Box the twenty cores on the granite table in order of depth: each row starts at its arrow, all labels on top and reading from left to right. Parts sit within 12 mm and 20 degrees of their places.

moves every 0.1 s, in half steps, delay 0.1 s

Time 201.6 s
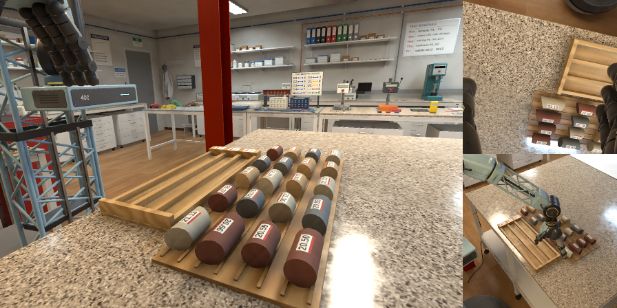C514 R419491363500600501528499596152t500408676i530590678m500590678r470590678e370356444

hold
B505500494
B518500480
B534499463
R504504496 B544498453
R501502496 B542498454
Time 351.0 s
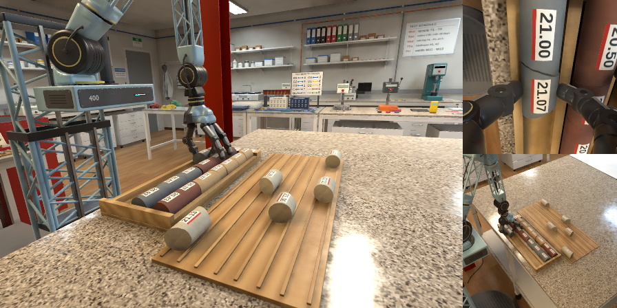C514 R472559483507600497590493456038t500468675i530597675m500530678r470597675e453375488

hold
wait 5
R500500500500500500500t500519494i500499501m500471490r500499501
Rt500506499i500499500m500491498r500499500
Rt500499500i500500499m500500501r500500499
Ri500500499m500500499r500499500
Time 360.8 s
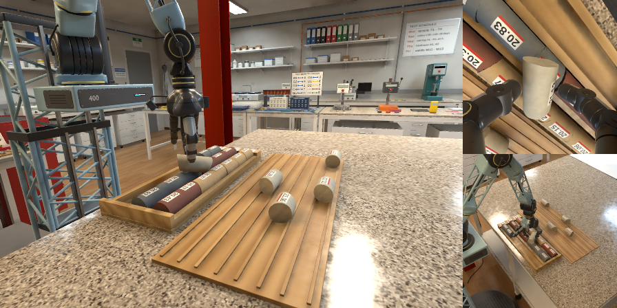C514 R469543429500600499470501595047t500464676i530623658m500534678r470624657e421369432

hold
hold
R505504504496500505500
R512508508489500509500
R516512511483502514500e562508550
R517512511479502519500e568514550
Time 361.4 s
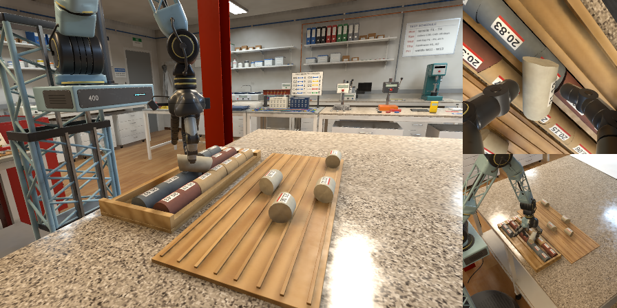C514 R470544430498600496470503595051t500462676i530623658m500536678r470624657e424369435

R513514509477502517500e568520547
R510518506480502517500e566524543
R509518505485502511500e549522532
R503516503e531516513
R498512499e515508505
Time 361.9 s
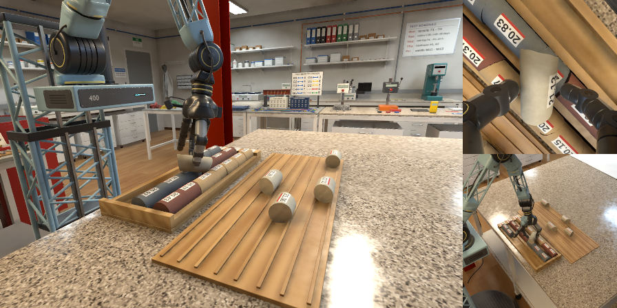C514 R473548431484597480470514594051t500462676i530623658m500536678r470624657e440374445

hold
hold
hold
hold
Rm500499500
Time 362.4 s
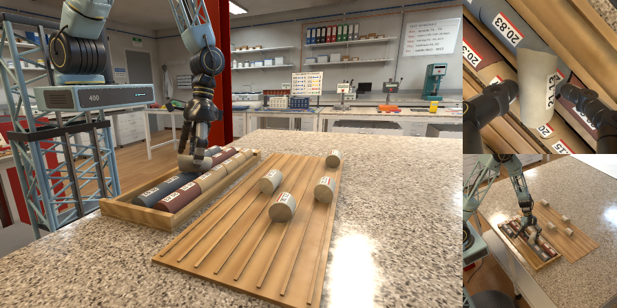C514 R473549431484596479471515594051t500461676i530623658m500536678r470624657e441375446

Rm500495500
Rm500492500
Rm500490500
Rt500506499i500500499m500494498r500499500
Rt500515497i500498502m500483494r500496503
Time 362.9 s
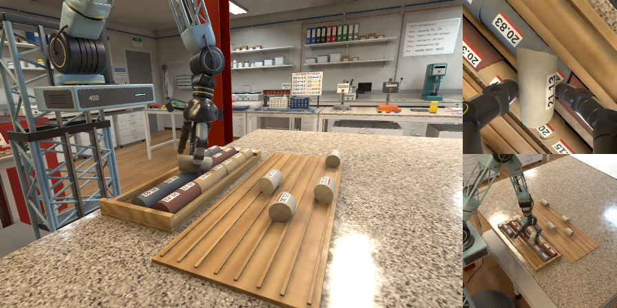C514 R473549431484596479470515594044t500461676i530623658m500529678r470624657e441375446

Rt500525493i500495505m500470487r500493506
Rt500528491i500493505m500466484r500492506
Rt500530490i500492506m500463483r500492506
R502492501i500492506r500492506
R500484500i500492505m500463484r500492505
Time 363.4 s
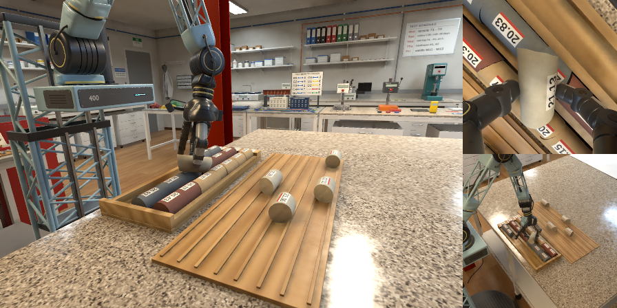C514 R473549431484596479470515594040t500464676i530614666m500528677r470614665e442375446

R497468497t500528491i500492505r500492505
R494454492i500494504r500492505
R479446469502498501500i500493504r500492505
R462454443503496500500m500462483r500492505
R450472429508492499500i500497501r500493504e439478469
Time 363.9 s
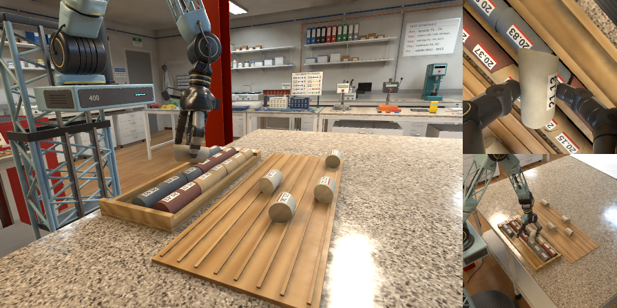C514 R470540427484597480469515594040t500465676i530603673m500528677r470603673e434370445

R450486429511486499500i500497501
R455494435513482500500
R458496441514480502500i500496502
R463498445517480502500i500496502
R466498447517478502500
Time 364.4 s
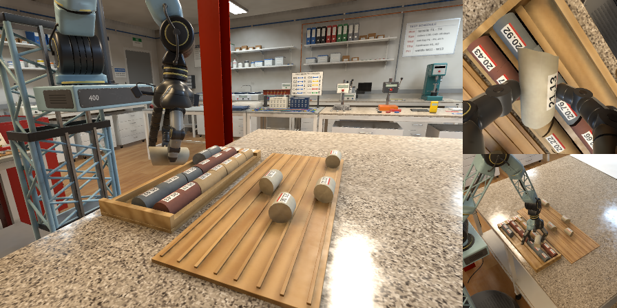C514 R458538411486598488456504590040t500465676i530598675m500528677r470598676e419367434

R466498447517476501500
R465500449519476503500
R466500447520474504500
R460500439522470508500
R453498428525464511500
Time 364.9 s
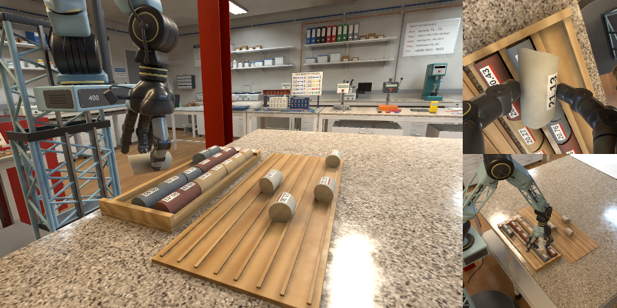C514 R450538398484599502437488577040t500465676i530596676m500528677r470597676e404371417

R448500422528460513500
R447500418527460515500
R448502419522466514500e454556431
R448500422515472513500e433564427
R444506421509478511500e413574423
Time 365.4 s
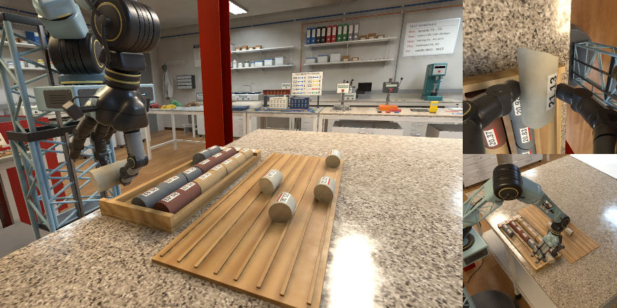C514 R437538378470594516419465548040t500465676i530595676m500528677r470597676e390383398

R444512421505486507500e402580427
R452534430e417580437
R460558445e449576449
R476580466e482570456
R492586485e507562464
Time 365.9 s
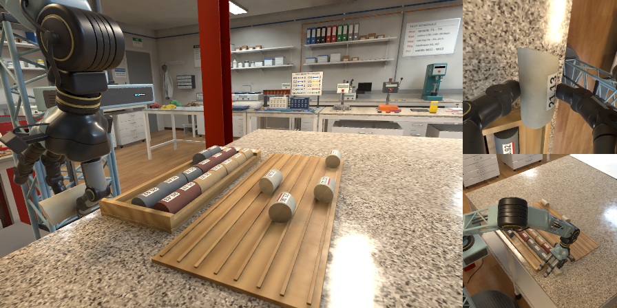C514 R424546360464592518417460540040t500465676i530595676m500528677r470597676e370403381

R500576497
R502554501
R503532503498500499500
R500520503
R500512500
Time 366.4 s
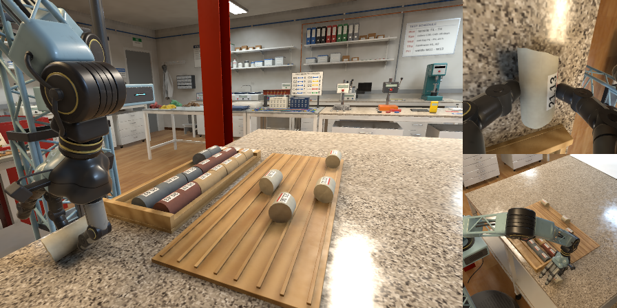C514 R424562359464592517417460540040t500465676i530595676m500528677r470597676e372415374

R500506500t500528490i500499500m500463484
hold
hold
R500498500
hold
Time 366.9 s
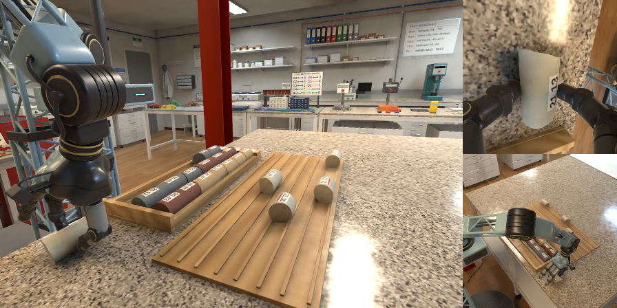C514 R424562359465592517417461540040t500466675i530594676m500529677r470597676e372415374

Rm500461483
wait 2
R502500501t500515496m500477493
Rt500501500m500498500
Rt500499500m500500501
R500502500m500500499
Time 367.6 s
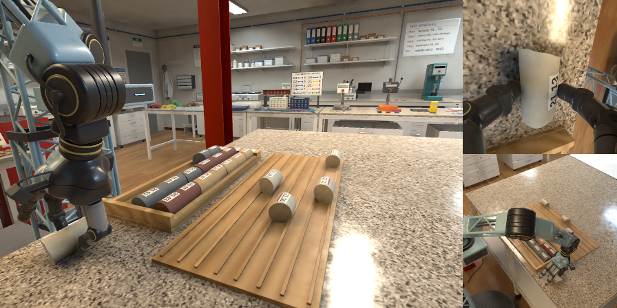C514 R424562359465592517417461540042t500465675i530594676m500531678r470597676e372415374

Rt500499500
Rt500499500m500500499
Rt500497500m500501500
Rt500497500
R499498502498500496500m500501500
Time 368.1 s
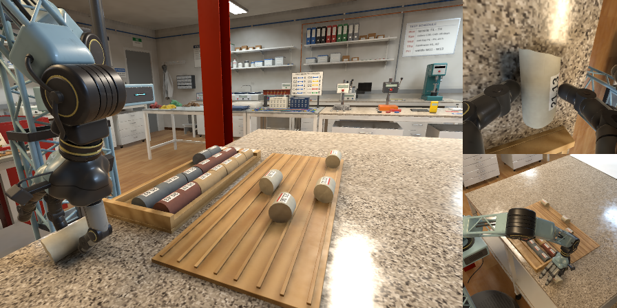C514 R424562359465592517417461540047t500463675i530594676m500533677r470597676e372415374

R497498503493500486500t500499500
R493496505487500473500
R489496507480500459500t500501500
R486496507475500449500m500499500e394448538
R486498507475500447500e395452542
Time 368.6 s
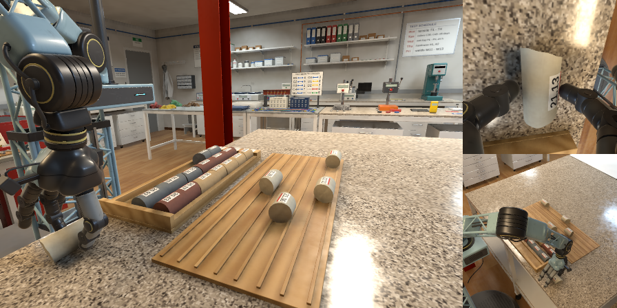C514 R423562359485599507411484543049t500462675i530594676m500534678r470597676e362409378

R488498508478500449500i500505498m500501500r500505497
R492498506483500459500i500511494r500510494
R495498506488500471500i500517491r500516490
R497500503495500485500t500499500i500516490r500516490
Ri500516489m500501500r500515489
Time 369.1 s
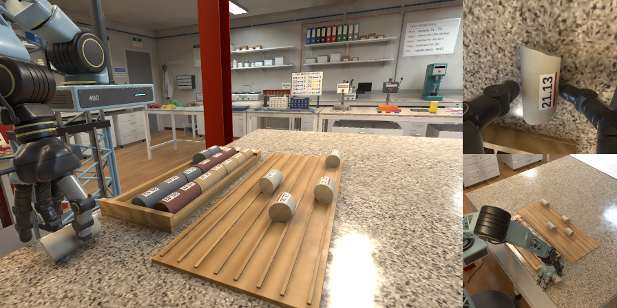C514 R421562360519598491412521542049t500463675i530607670m500535678r470609669e346399386

Ri500513490r500512491
Ri500510492r500508493
Rt500502500i500507495m500498500r500505496
Rt500506500m500494500
Rt500509500m500491500
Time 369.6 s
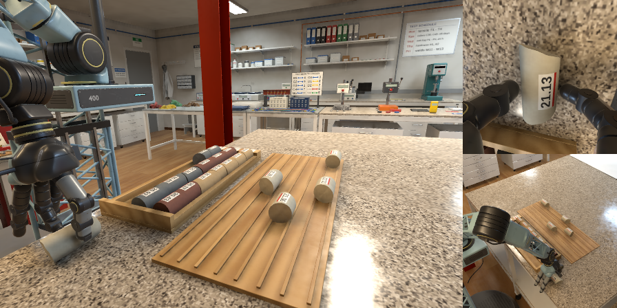C514 R421562360520598491412522542049t500463675i530624657m500535678r470622659e345399386

Rt500501500m500499500r500502498
Rt500508498i500497503m500486496r500499501
Rt500518494i500494506m500471489r500495504
Rt500526491i500493506m500461484r500492507
Ri500492506m500463485r500491507
R501500498500500503500t500527491i500492506m500462484r500492506
